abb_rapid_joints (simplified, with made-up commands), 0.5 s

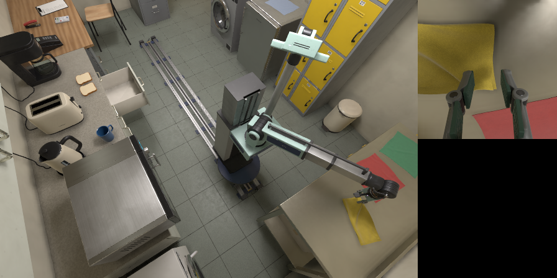R joints -22 101 121 145 0 -101 -45, 713 265 923, 0 0 -100, -92 39 0, 36. Torso joints 525. Base. Camera 441 -641 2154, -38 24 -89, 51 86 1
MoveAbsJ [-21.7,100.8,120.7,145.5,0.1,-100.6,-45.3], v10, fine, tool0;
g_MoveTo 36.5;
Set_torso [525.3];
Set_base [0.0,0.0,0.0];

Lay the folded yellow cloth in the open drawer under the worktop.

MoveAbsJ [-21.5,97.1,118.2,142.6,0.1,-96.9,-45.1], v100, fine, tool0;
Set_base [-0.1,0.0,0.0];
